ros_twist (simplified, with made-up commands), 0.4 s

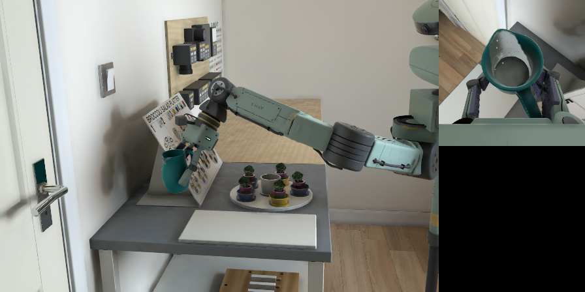R 869 138 132, 50 30 -81, 55 -84 3, 74. Base. Camera 647 1368 545, 9 -96 -26, -100 -8 -3

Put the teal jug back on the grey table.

twist: {linear: {x: 0.191, y: 0.054, z: -0.097}, angular: {x: 0.14, y: -0.07, z: 0.23}}
gripper: {position: 0.062}
cmd_vel: {linear: {x: 0.000, y: 0.000}, angular: {z: 0.000}}
